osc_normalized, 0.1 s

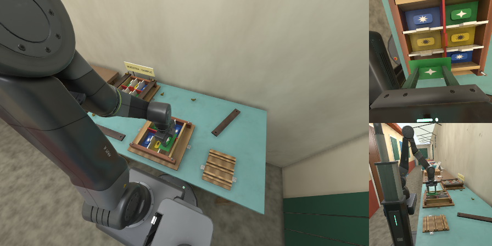R 45 -304 123, 0 -1 -100, -2 -100 1, 59. Base. Head -68 56. Camera -145 -67 710, 21 -52 -83, -93 -37 0

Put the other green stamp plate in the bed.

[0.001, 0.007, -0.030, 0.000, 0.000, 0.000, 0.11, 0.000, 0.000, 0.000, 0.000, 0.000]
